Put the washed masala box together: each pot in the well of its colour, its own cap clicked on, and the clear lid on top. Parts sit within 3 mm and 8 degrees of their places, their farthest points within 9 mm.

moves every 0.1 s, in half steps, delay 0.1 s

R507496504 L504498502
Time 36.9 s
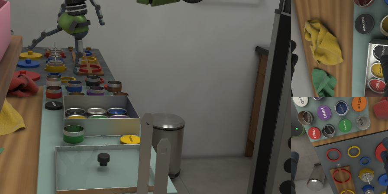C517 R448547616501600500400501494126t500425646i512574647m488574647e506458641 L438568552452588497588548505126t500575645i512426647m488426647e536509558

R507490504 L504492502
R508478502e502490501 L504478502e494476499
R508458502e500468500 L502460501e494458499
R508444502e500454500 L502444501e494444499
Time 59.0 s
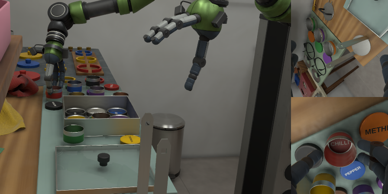C517 R432600578500600500512500599056t500463645i512536647m488536646e514511601 L517543447445572457557569544126t500575645i512426647m488426647e603517513

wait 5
R503498499
hold
hold
Rt500505500i500495500m500495500
hold
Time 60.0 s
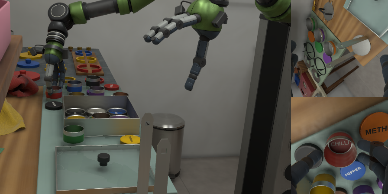C517 R432600578500600500512500599054t500464645i512535647m488536646e514511601 L517543447445572457557569544126t500575645i512426647m488426647e603517513

Rt500505500i500495500m500495500
Rt500505500i500495500m500495500
Rt500500501i500498500m500495500
Rt500502500m500499500
Rt500506498i500495498m500497499
Rt500511497i500492498m500494498
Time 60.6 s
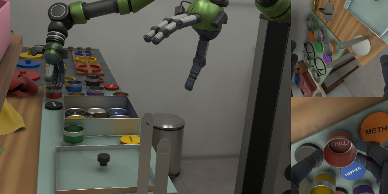C517 R432600578500600500512500599047t500467646i512531647m488531647e514511601 L517543447445572457557569544126t500575645i512426647m488426647e603517513

R501486498t500511497i500491498m500492498
R501462498t500511498m500491499
R509434484500504500500
R521414461500508500500
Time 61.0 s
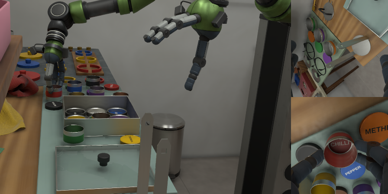C517 R432597578500600500512500599044t500469645i512530646m488531647e516512601 L517543447445572457557569544126t500575645i512426647m488426647e603517513

R536418431500514500500i500491498m500491498
R549442403500520500500
R557468383498524499500
R561486372498526499500
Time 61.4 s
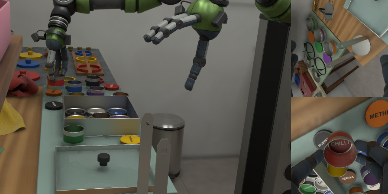C517 R437585567500600501520499598044t500469645i512530646m488530647e526516598 L517543447445572457557569544126t500575645i512426647m488426647e603517513

R563496368498528499500
R563498368500528500500
R565500369499528502500
R563498368497528501500
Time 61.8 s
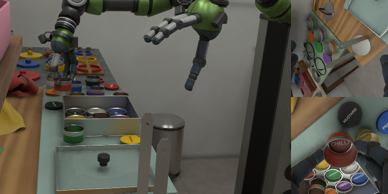C517 R446585545500600501535499594044t500469645i512530646m488530647e533517593 L517543447445572457557569544126t500575645i512426647m488426647e603517513

R565500369497526501500
R562500370498526499500
R558500381498522499500
R547498402497518501500
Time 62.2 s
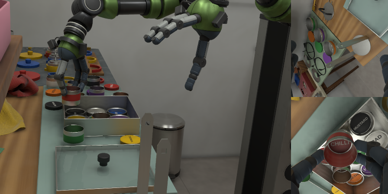C517 R456585524500600501549499587044t500469645i512530646m488530647e535517587 L517543447445572457557569544126t500575645i512426647m488426647e603517513

R533498431497512501500
R520498463
hold
hold
